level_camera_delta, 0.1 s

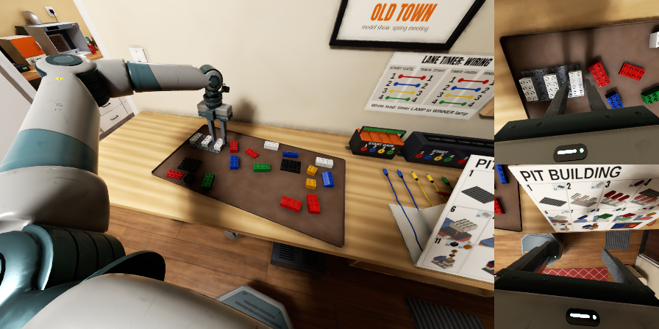R 543 246 80, 0 100 0, 92 0 -39, 128. L -125 453 598, 0 100 0, 94 0 -34, 40. Base. Head 23 46. Camera 499, 0 72 70, 100 0 0

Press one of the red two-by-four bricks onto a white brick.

R500500500500500500500 L522461475500500500534 B500500500
